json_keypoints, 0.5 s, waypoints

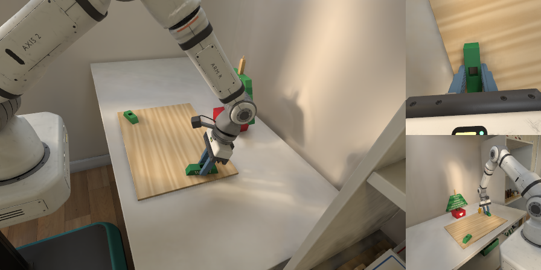R 528 -133 26, -33 8 -94, 25 97 0, 25. Base. Camera 276 -553 529, 39 69 -61, 90 -43 9
{"arm": {"points": [567.2, -142.8, 139.2, 522.4, -154.6, 26.2, 533.9, -110.9, 26.1]}, "base": [0.0, 0.0, 0.000]}

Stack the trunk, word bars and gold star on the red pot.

{"arm": {"points": [599.7, -118.2, 319.7, 563.9, -95.8, 206.9, 579.1, -81.1, 206.9]}, "base": [-0.1, 0.0, 0.000]}
